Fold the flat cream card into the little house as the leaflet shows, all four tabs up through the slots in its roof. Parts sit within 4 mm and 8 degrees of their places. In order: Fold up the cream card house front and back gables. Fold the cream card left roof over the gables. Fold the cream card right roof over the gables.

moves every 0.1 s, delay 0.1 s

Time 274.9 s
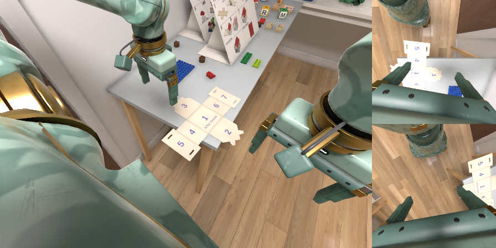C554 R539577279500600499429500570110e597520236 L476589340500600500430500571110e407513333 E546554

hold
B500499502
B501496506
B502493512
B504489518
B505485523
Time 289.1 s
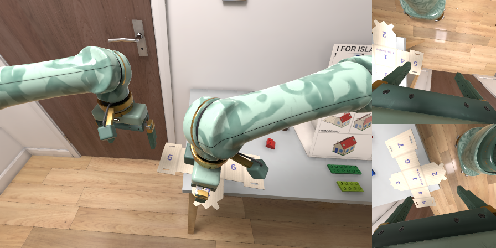C545 R501602303501598518491518402110e569533310 L450599318500600500400500506110e385545285 E497545

hold
hold
hold
hold
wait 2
R502509499504500500500 L506506503500500500497
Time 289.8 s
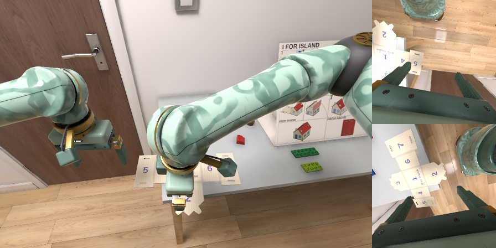C544 R494602303499598518501518402110e561534316 L441599313500600500400500496110e381546273 E491544

R505520499508499500500 L513514508500500501491
R508530499512498500500 L521522514
R509536499514498500500 L527527517501500500493
R508534498513498500500 L531533519
R505527499510499500500 L533536521501500500491
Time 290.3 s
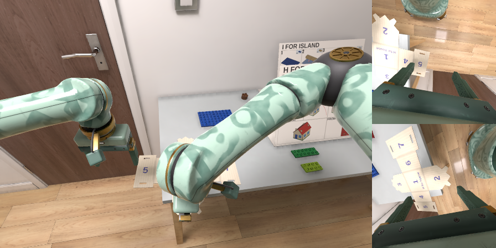C544 R497616303499593536503536407110e556543317 L451610319500600500400500496094e392554282 E491544

R503521499 L533534521
R502517499e500517499 L529531519
R501509499e501512499 L522526514
R500502499 L514521509
L507517505
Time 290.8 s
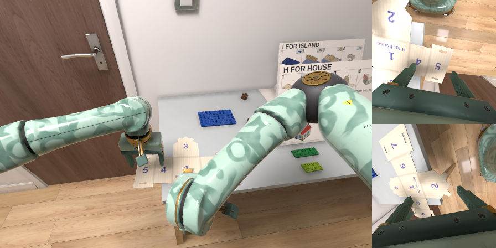C544 R498625302498591542504542409110e555549317 L466627329499600500400499496085e408564288 E491544

L502515501
R500500500 L501508500
L500502500
hold
hold
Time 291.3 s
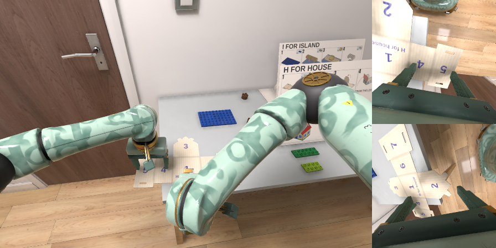C544 R498625302498591542504542409110e555549317 L467632330500600500400500496085e409567288 E491544

hold
hold
R500509502 L499504499500500501500
R501518505 L499509499500501502500
R501520509 L500510500
R501515510 L500508500500500501500
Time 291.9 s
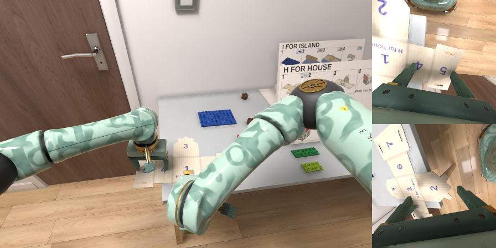C544 R499631305498591542504542409110e557554316 L467635330498600500400498497085e410568288 E491544

R500502509501499500500 L499507499
R499489507 L499507499
R500480507
R500474510 L499506499
R499469517499500500500
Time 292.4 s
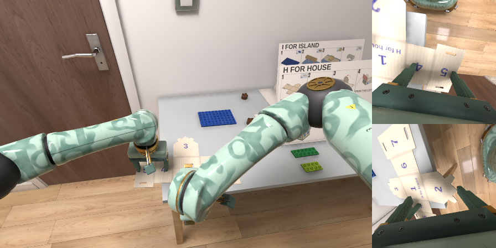C544 R499625309498591541505541409110e559549317 L467637331499600501400499496084e410569288 E491544

R499467524498500500500
R499470532496501500500
R499476539494500500500
R499485543491500500500
R499493545488500499500
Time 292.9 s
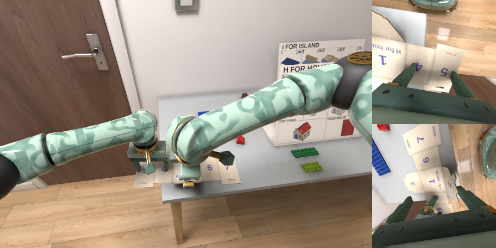C544 R498612326499595531505531405110e568540316 L467637331500600501400500496084e410569288 E491544

R499500545487500499500
R499505545488500500500
R499507545488500500500
R499509544488500499500
R499519536489500499500
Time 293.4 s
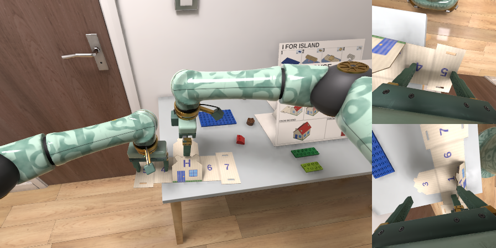C544 R497614351500600505505505400110e560546317 L467637330500600501400500496084e410569288 E491544

R499530526491500500500
R499537514495500500500
R500537505
R500529500
R500521499
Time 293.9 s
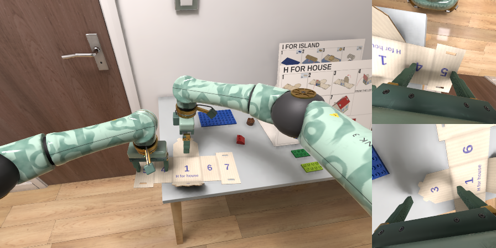C544 R496631358500600495505495400110e549559315 L467636330500600501400500496084e410569288 E491544

R499516499
R500512500
R500507500
hold
hold
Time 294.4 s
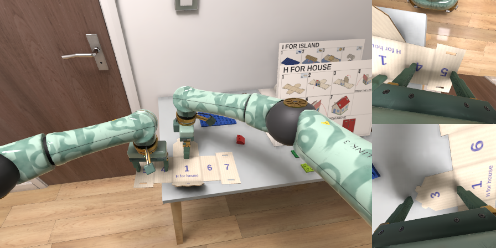C544 R496636358500600496505496400110e548562314 L467637331500600501400500496084e410569288 E491544

R499500495500499500500
R498499490500498500500
R499499492
hold
R499498496
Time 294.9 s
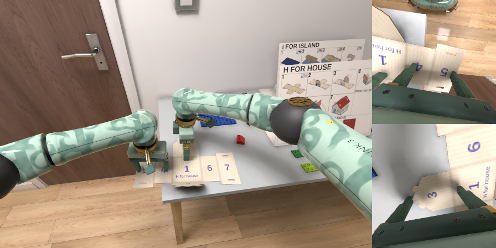C544 R496636356501600498506498400110e550561314 L467637330500600500400500497084e410569288 E491544

R499495497
R498497500
R498500502
R500503503
R500504501
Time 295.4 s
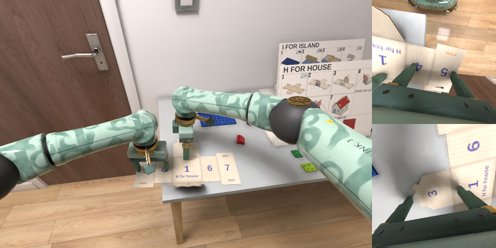C544 R496636356500600497506497400110e550561315 L467637330500600501400500497084e410569288 E491544

R500502497
R500500495
R500497496
R500493496
R499488495
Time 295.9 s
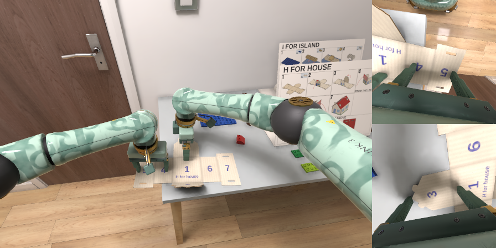C544 R496635355501600497506497400110e551561315 L467637330500600500400500497084e410569288 E491544

R499484494
R499480492
R499478489
R499478486
R499478483498499500500
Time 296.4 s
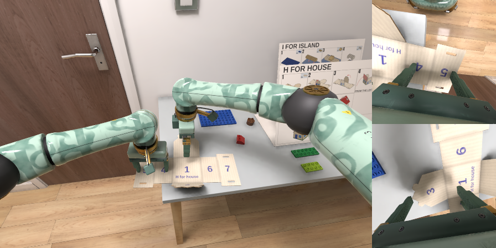C544 R496624352501600498506498400110e556554316 L467637330500600500400500497084e410569288 E491544

R500477477494499500500e509483502
R501476471490500500500e508482501
R502478463486500500500e508485501
R502482456485499499500
R502492453489500499500
